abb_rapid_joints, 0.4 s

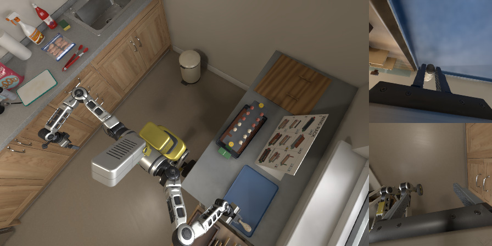R joints 23 114 -16 109 114 -90 11, 308 -458 178, 0 0 -100, 0 -100 0, 110. L joints 127 46 94 121 140 54 66, 1 680 45, 3 70 -71, -100 5 1, 24. Torso joints 287. Base. Camera -27 381 1281, -20 -27 -94, -62 78 -9
T_ROB_R: MoveAbsJ [23.2,114.2,-16.4,109.4,113.6,-90.4,11.2], vmax, fine, tool0;
T_ROB_R: g_MoveTo 110.0;
T_ROB_L: MoveAbsJ [127.3,46.4,94.4,121.0,140.0,53.9,65.9], vmax, fine, tool0;
T_ROB_L: g_MoveTo 23.7;
Set_torso [287.5];
Set_base [0.0,0.0,0.0];

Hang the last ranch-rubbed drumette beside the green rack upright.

T_ROB_L: MoveAbsJ [124.9,43.0,81.6,130.2,126.1,62.1,60.8], vmax, fine, tool0;
T_ROB_L: g_MoveTo 0.0;
Set_base [-0.1,0.0,0.0];
